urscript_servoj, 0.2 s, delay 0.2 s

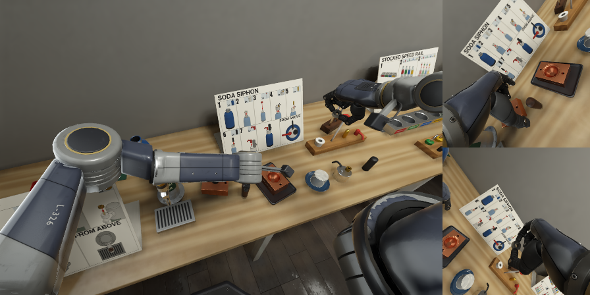R joints 107 85 -71 110 89 -58 -17, 421 -459 376, 27 -20 -94, 94 27 21, 9, tips 18 30 106, 18 62 108, 6 45 64, -10 42 58, -22 41 52. L joints -20 84 -108 72 50 -62 85, 435 -221 159, 1 0 -100, -91 42 -1, 61, tips 15 5 124, 15 -100 125, 6 -43 74, -10 -40 66, -22 -39 60. Torso joints 667. Base. Head -17 49. Camera 107 -28 725, 63 -19 -75, -30 -95 0
servoj([1.8602, 1.4829, -1.2454, 1.9121, 1.5578, -1.0102, -0.3017]) # right
rq_move(232) # right
set_thumb([0.018, 0.030, 0.106]) # right
set_index([0.018, 0.062, 0.108]) # right
set_middle([0.006, 0.045, 0.064]) # right
set_ring([-0.010, 0.042, 0.058]) # right
set_little([-0.022, 0.041, 0.052]) # right
servoj([-0.3474, 1.4738, -1.8930, 1.2599, 0.8697, -1.0767, 1.4853]) # left
rq_move(92) # left
set_thumb([0.015, 0.005, 0.124]) # left
set_index([0.015, -0.100, 0.125]) # left
set_middle([0.006, -0.043, 0.074]) # left
set_ring([-0.010, -0.040, 0.066]) # left
set_little([-0.022, -0.039, 0.060]) # left
set_torso([0.667])
set_base([0.000, 0.000, 0.0000])
set_head([-0.3018, 0.8494])

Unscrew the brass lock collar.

servoj([1.8631, 1.4727, -1.2564, 1.9148, 1.5482, -1.0029, -0.3055]) # right
rq_move(241) # right
set_thumb([0.018, 0.031, 0.106]) # right
set_index([0.019, 0.057, 0.106]) # right
set_little([-0.021, 0.041, 0.052]) # right
servoj([-0.1393, 1.5501, -1.9281, 1.4735, 0.8611, -0.8884, 1.2652]) # left
rq_move(172) # left
set_thumb([0.015, -0.018, 0.125]) # left
set_index([0.015, -0.081, 0.126]) # left
set_little([-0.021, -0.039, 0.059]) # left
set_torso([0.671])
set_base([0.000, 0.000, -0.0002])
set_head([-0.2994, 0.8483])
